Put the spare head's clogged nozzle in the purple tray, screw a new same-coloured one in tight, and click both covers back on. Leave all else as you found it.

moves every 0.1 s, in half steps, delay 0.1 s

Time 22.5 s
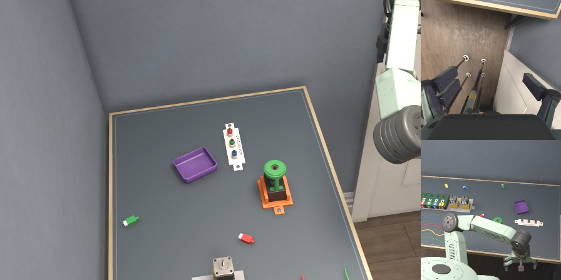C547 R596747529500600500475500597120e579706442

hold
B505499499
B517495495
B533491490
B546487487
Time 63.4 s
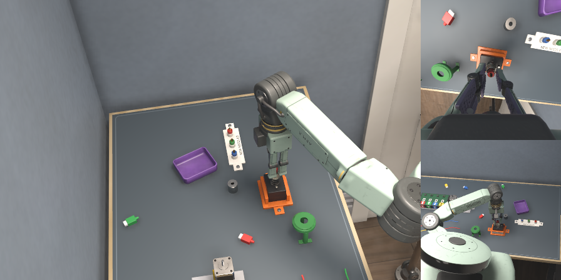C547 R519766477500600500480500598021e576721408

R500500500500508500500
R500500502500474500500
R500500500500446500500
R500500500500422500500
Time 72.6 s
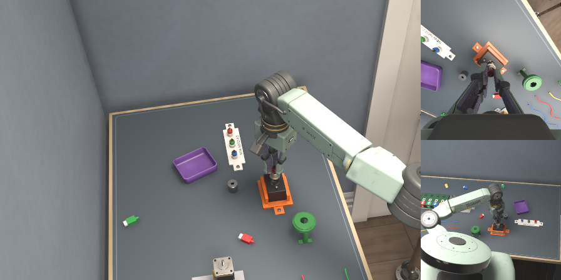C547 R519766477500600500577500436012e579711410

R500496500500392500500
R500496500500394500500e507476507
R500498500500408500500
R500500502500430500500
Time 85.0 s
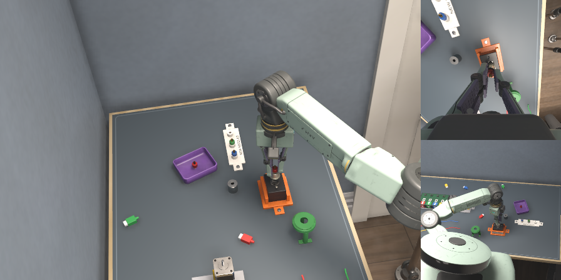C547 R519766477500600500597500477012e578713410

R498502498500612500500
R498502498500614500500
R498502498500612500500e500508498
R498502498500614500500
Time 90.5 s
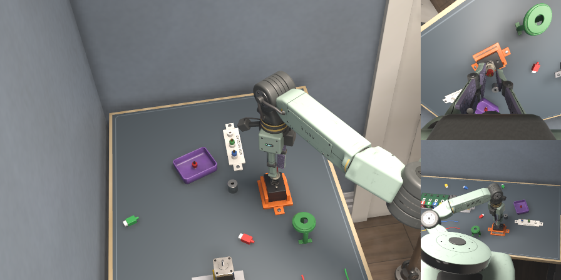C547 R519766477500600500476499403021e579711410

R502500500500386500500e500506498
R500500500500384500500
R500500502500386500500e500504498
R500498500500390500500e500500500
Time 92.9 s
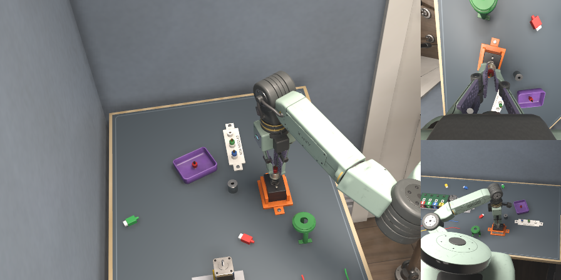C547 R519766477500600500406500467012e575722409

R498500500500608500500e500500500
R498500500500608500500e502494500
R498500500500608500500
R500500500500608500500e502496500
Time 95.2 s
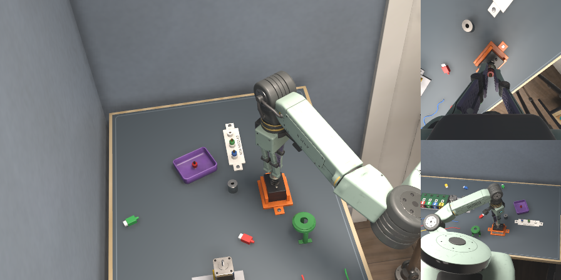C547 R519766477500600500566500575013e574726409

R500500500500446502500
R500500500500420500500
R500500500500404500500
R500500500500396500500
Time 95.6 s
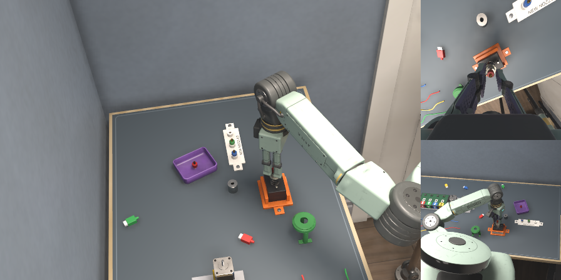C547 R519766477500600500529500596021e575724409

R500500500500392500500
R500500498500392500500
R498500498500392500500
R500500500500392502500
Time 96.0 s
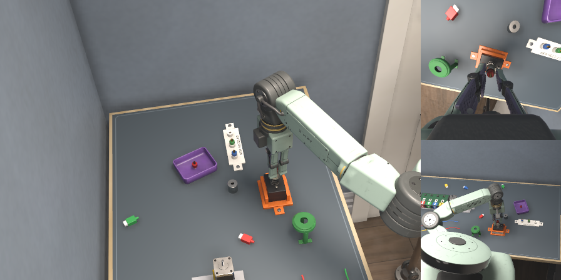C547 R519767477500600499454501589021e577717409

R500500500500394502500
R500500500502392500500e506488501
R498498498502390500500e502494502
R500500500500394500500e496510499
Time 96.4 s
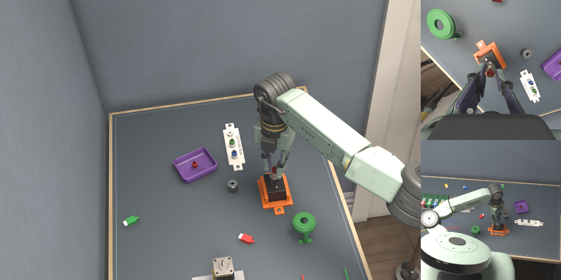C547 R519767477500600500405500532021e579711410

R502500500500390500500
R500500500500392502500e500504498
R500498498500390502500e502502498
R500500500500390500500
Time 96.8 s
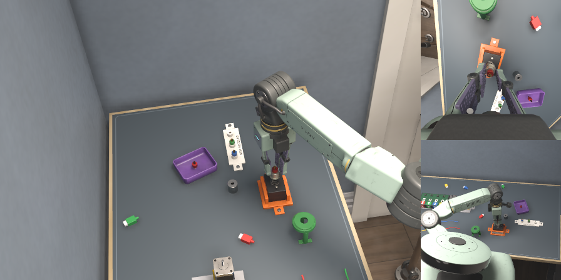C547 R519766477500600500410500457021e579711410

R500500500500394500500e500498502
R500500500500390500500e502498500
R502502500500392500500e500506498
R502500500500392500500e500500500
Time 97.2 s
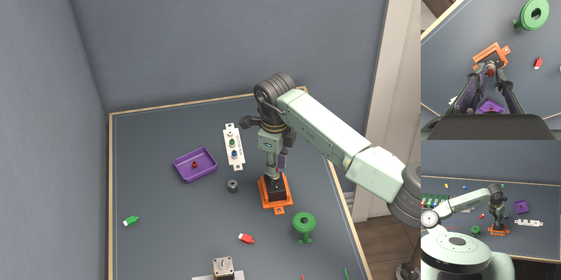C547 R519767477500600500456500410021e579711410

R500500500500394500500e498506498
R500500500500392500500e498504498
R500500500500390500500
R500500500500392500500e500500500
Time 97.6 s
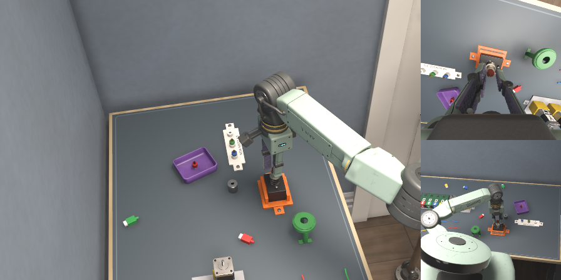C547 R519767477500600500540500409021e579712410

R500498500500394500500e502500500
R500500500500410500500e502498500
R500500500500428500479e498508498
R502500502500460500500
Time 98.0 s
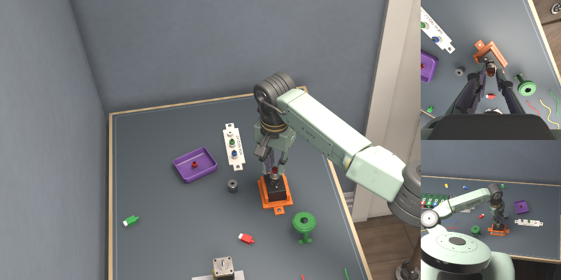C547 R519766477500600500590500455021e579711410

R500502500500492500500e495514497
R500500500500526500500e493516497
R498500500500554500500
R498500500500580500500
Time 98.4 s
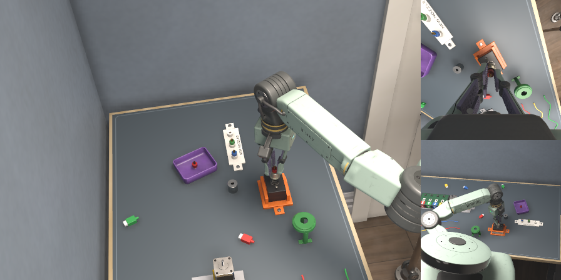C547 R519767477500600500591500459013e578714409

R498500500500598500500
R498500500500606500500
R498500500500608500500
R498500500500608500500e500506498
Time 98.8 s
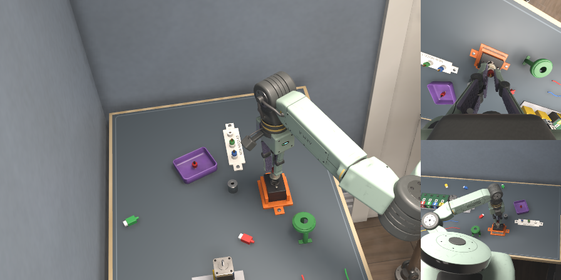C547 R519767477500600500540500408012e576720409

R498500500500608500500
R498500500500606500500e502496500
R498500500500608500500e502494500
R498500500500610500500
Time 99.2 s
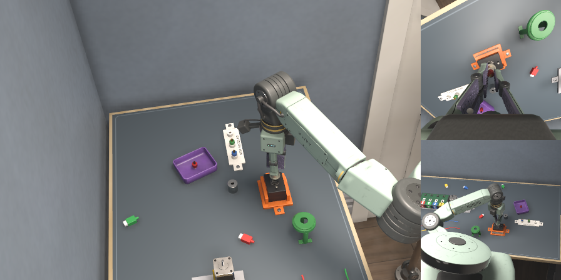C547 R519767477500600500465500406012e576721409

R498500500500608500500e500500500
R498500500500608500500e502496500
R498500500500608500500
R498500500500608500500e500496502
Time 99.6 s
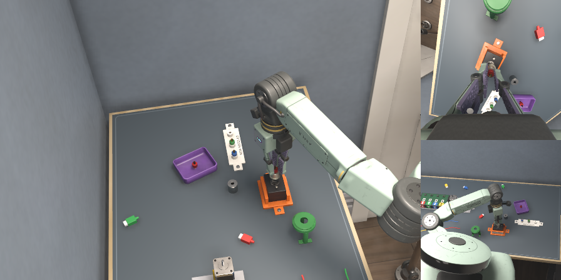C547 R519767477500600500409500458012e576721409

R498500500500608500500
R498500500500608500500e500500500
R498500500500606500500e502490502
R500500500500608500500
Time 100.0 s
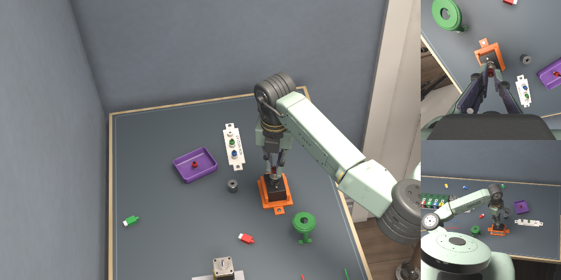C547 R519767477500600500403500524012e575722408

R498500500500610500500e496506501
R498500500500610500500e500494502
R500500500500610500500
R500500500498608500500e500494502
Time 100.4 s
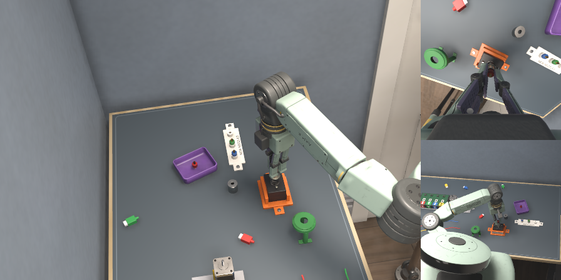C547 R519767477500600500455500589012e576721408

R500500500498610500500e500492502
R500500500500608500500
R500500498500606500500
R498500498500590500500
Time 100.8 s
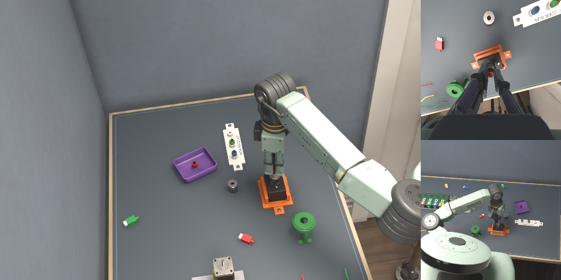C547 R519767477500600500521500598012e575722408

R498500500500570500500
R498500500500540500500
R498498500500514500500
hold
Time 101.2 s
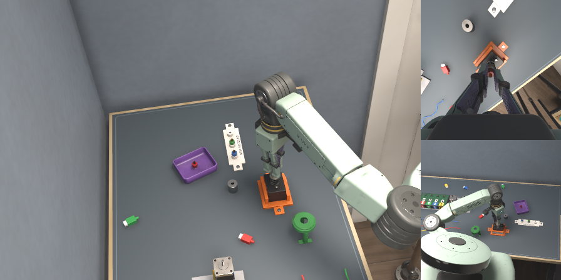C547 R519767477500600500567500574012e574726408

hold
R500500500500500500500
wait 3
R500500500500498500510
R498500500500492500509
R498500500500472500500
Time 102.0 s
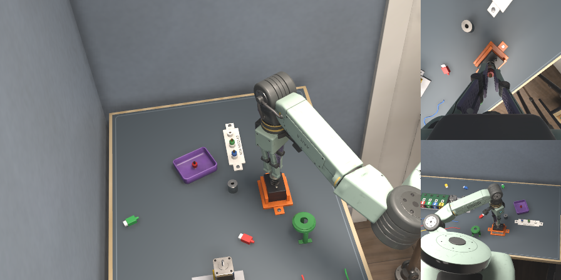C547 R519767477500600500567500574012e574726408

R500500500500446500500
R500498500500420502500
R500498500500402502500
R500500500500396500500
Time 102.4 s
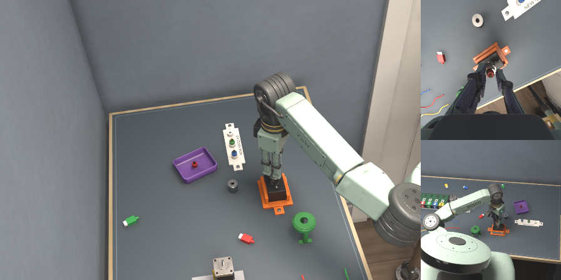C547 R519767477500600500537500593021e575724408

R500500498500390500500
R498500498500392500500
R500500500500392500500
R500500500500394500500
